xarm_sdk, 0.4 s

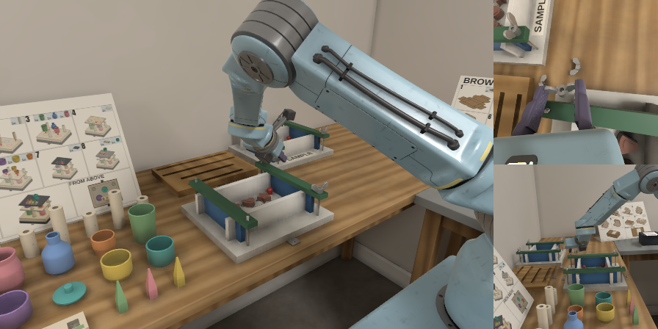R 620 -54 902, 19 -71 -67, -97 -25 0, 41. Camera -42 525 1251, 75 -53 -39, -58 -82 -1
arm.set_servo_cartesian([620.2, -54.2, 901.8, -179.6, -47.6, -75.6])
arm.set_gripper_position(479)

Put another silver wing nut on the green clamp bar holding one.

arm.set_servo_cartesian([637.4, -26.2, 910.0, -180.9, -69.3, -59.2])
arm.set_gripper_position(364)
